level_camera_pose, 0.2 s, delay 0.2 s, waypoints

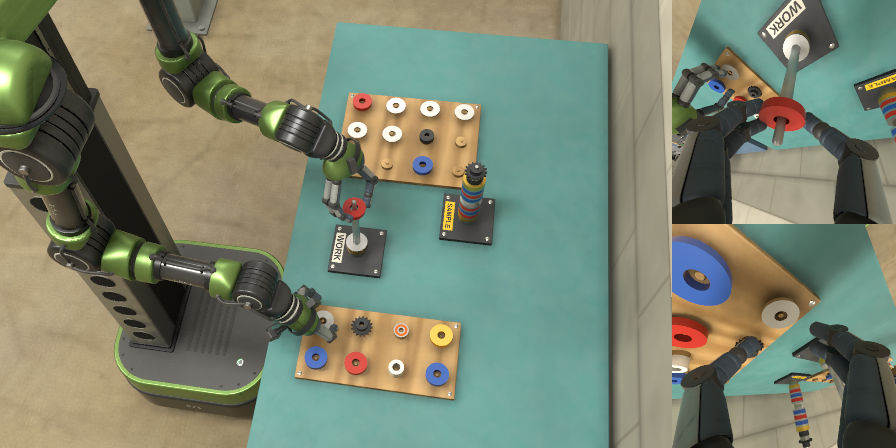R -119 1548 639, 31 88 36, -58 -13 81, 56, tips 0 -37 145, 12 36 146, -12 36 146. L -41 1414 819, 18 88 -43, 81 12 58, 37, tips 0 26 144, 12 -29 146, -12 -26 146. Base. Camera 1604, -5 87 48, 100 6 0
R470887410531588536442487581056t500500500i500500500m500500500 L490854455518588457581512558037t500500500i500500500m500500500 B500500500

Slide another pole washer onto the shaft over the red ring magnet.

R470887410531588537442487581057i500501500m500501500 L490874455521587455580511558023t500479493i500521494m500515496
